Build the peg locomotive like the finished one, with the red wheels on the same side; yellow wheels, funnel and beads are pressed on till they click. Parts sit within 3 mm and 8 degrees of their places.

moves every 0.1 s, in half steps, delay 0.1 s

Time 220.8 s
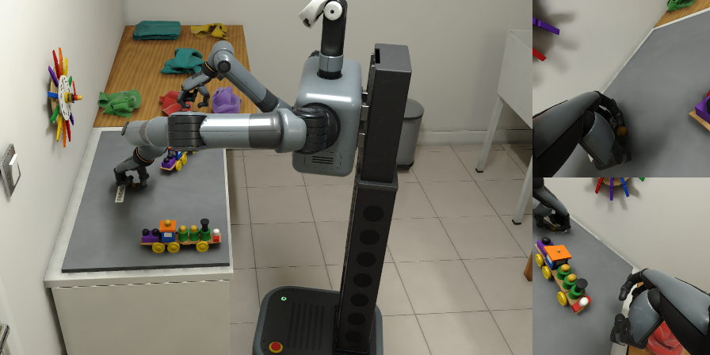C533 R444734706501600501400501494013t517526608i526566609m506544575r487540567e535743703 L404764626500600499595499468006t517471608i525441609m506456575r487460566e460669550

L503496500t501497498i500503497m500500497r500500498
L506478506t501495498i500505497r500500497
L513458515m500500497
L532448539t501494498i500506498m500500497r500500497
L550448560m500500497r500500497e500462531
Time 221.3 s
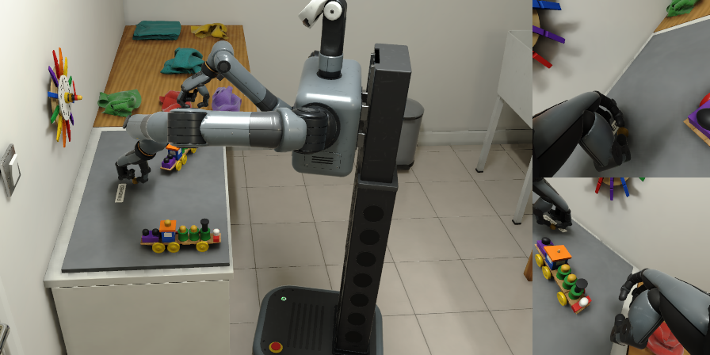C533 R444734706501600501400501494013t517526608i526566609m506544575r487540567e535743703 L409755632500600500595499468004t517470607i525442608m506456570r487460562e461665551

L560450573m500500497
L562450574m500500497r500500497
L562450571
L560452570m500500497r500499497
L559454571
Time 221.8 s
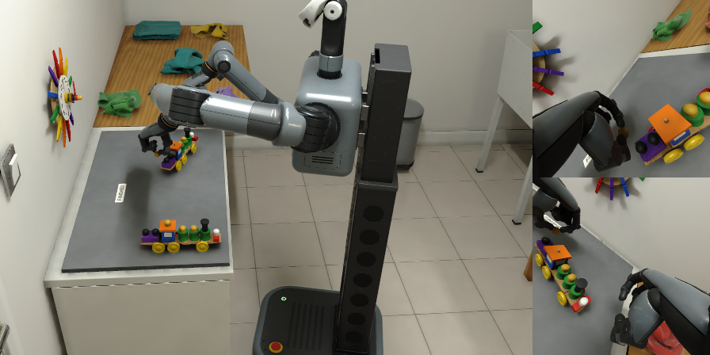C533 R444734706501600501400501494013t517526608i526566609m506544575r487540567e535743703 L425742652500600500595499468004t517470607i525443609m506456566r487459558e461657563

L556462566
L539490546m500499498r500499499
L520516522
L506518508
hold
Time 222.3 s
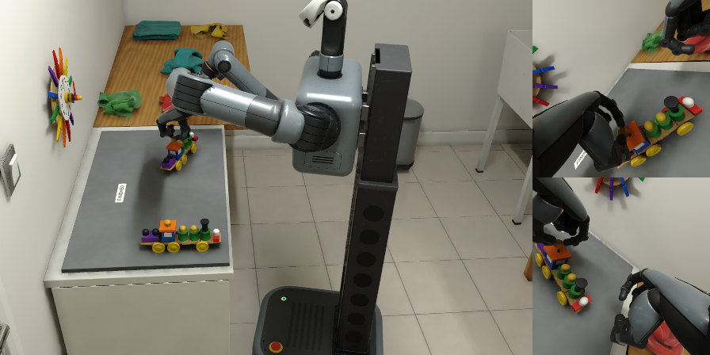C533 R444734706501600501400501494013t517526608i526566609m506544575r487540567e535743703 L432741661501600499595499468005t517470607i525443609m506455564r487458557e462656572

hold
hold
L500504503
L499510504
L499512501
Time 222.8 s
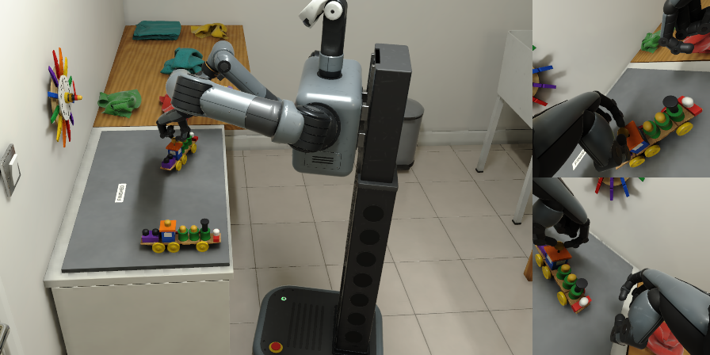C533 R444734706501600501400501494013t517526608i526566609m506544575r487540567e535743703 L432742662501600499595499468005t517470607i525443609m506455564r487458557e461657572

L500512500
L501510499
L501508499
hold
hold
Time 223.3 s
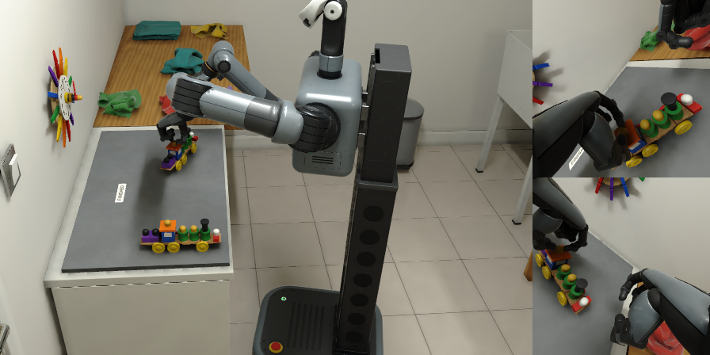C533 R444734706501600501400501494013t517526608i526566609m506544575r487540567e535743703 L432744662501600500595499468005t517470607i525442609m506455564r487458557e461658573

hold
L500504500t502486494i499512493m500500501r500500501
L500510500t504476487i499521485m500500502
L500516500t506470482i498526479m500500501
L500522500
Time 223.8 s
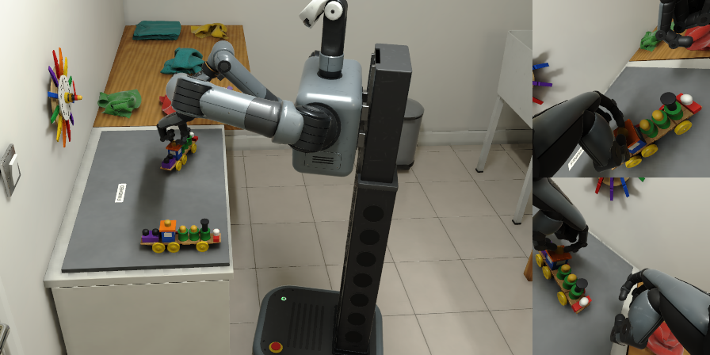C533 R445733706500600501400501494013t517526608i526566609m506544575r487540567e535743703 L432745662500600500595500468004t516469607i525443608m506455565r487458558e461658573

L499528499t507470481i498527478m500500499r500499499
L500532497
Lm500500499
hold
L497520497
L497512497
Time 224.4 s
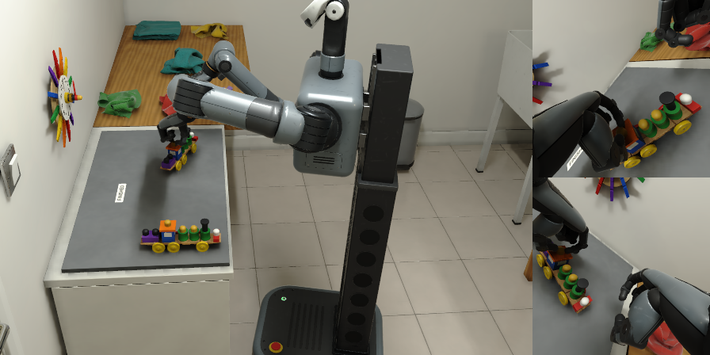C533 R445733706500600501400500494013t517526608i526566609m506544575r487540567e535743703 L432745662500600500595500468003t514468606i525442609m506455564r486457557e461659573

L499504499
L500500497
L500500497
L499500499
hold
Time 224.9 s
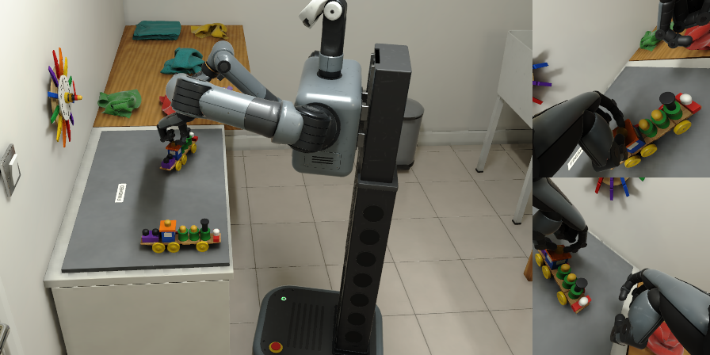C533 R444734706501600501400501494013t517526608i526566609m506544575r487540567e535743703 L432745662501600500595499468003t514468607i525442610m506455564r486457557e461658573

hold
Lt506477487i498523483
Lt502492496i499509495
Lt500501500i500499500
Li500498500
Lt500502500i500497500
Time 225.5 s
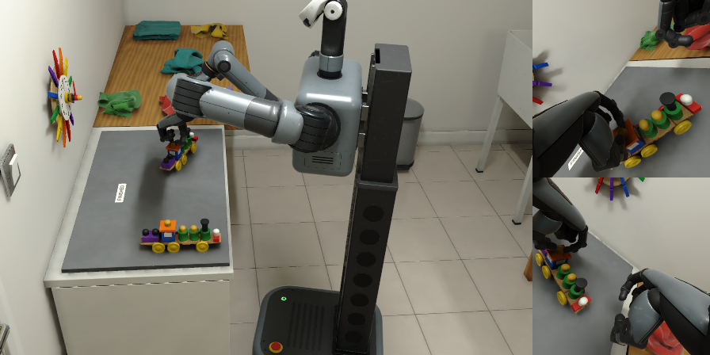C533 R444734706501600501400501494013t517526608i526566609m506544575r487540567e535743703 L432745662501600500595499468004t514469607i525442610m506455564r486457557e461658573

Lt500503500i500497500
Lt501506500i501494500m500500502r500501501
Lt502507500i501493499m500501505r500501505
Lt502503500m500500506r500503507
Lt502500500m500500506r500502507
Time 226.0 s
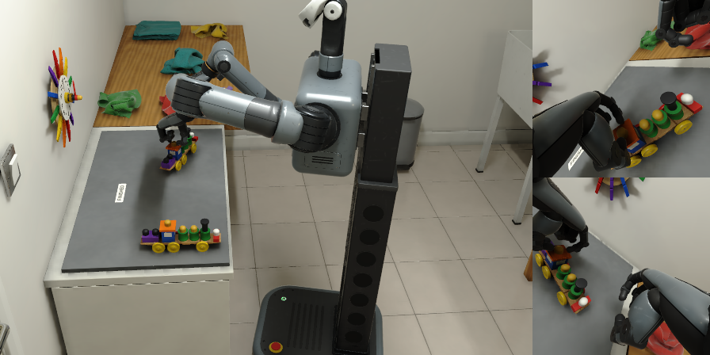C533 R444734706501600501400501494013t517526608i526566609m506544575r487540567e535743703 L432745662501600499595499468015t516475607i526433609m506456569r487459562e461658573

L501496499m500500506r500501505
L501480499
L503462494i500501500
L510444481m500500501r500500501
L515432470500498500500
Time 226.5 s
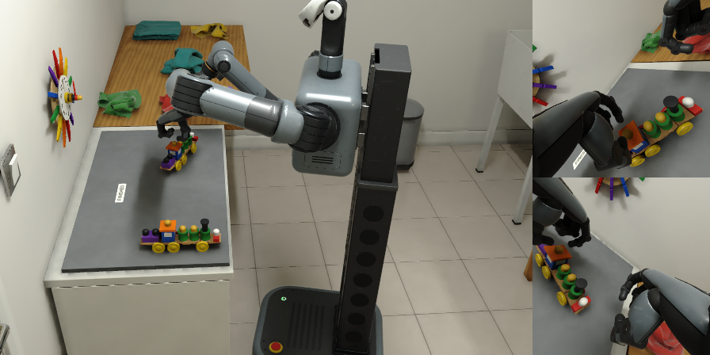C533 R444734706501600501400501494013t517526608i526566609m506544575r487540567e535743703 L433737660501600500595499468013t517474607i526433609m506456574r487460566e462654570

L517430466
L518438467
L514454474
L508470483
L504486493
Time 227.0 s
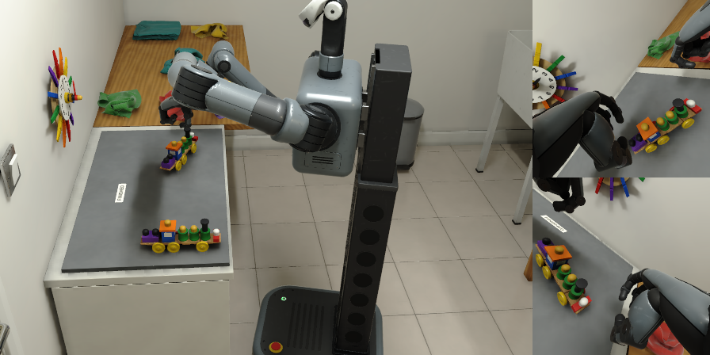C533 R444734706501600501400501494013t517526608i526566609m506544575r487540567e535743703 L437723652500600500595500469013t517474607i526434609m506456575r487460567e465645560

hold
hold
L500500500
hold
hold
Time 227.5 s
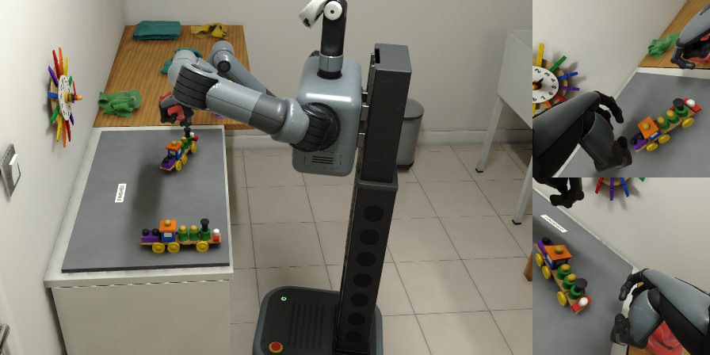C533 R444734706501600501400501494013t517526608i526566609m506544575r487540567e535743703 L437722652501600499595499469013t517474607i526434609m506456575r487460567e465645560

hold
hold
hold
hold
hold
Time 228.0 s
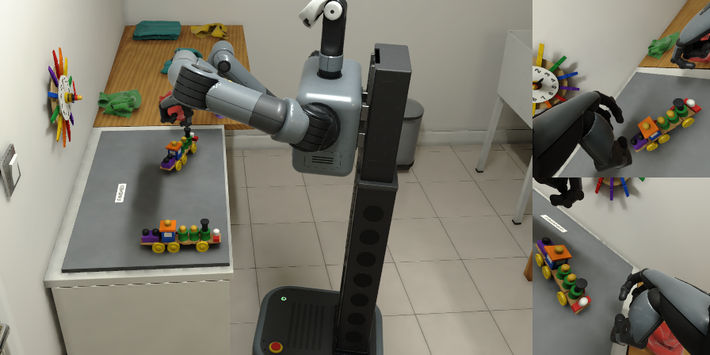C533 R444734706501600501400501494013t517526608i526566609m506544575r487540567e535743703 L437722652501600499595499469013t517474607i526434609m506456575r487460567e465645560

done
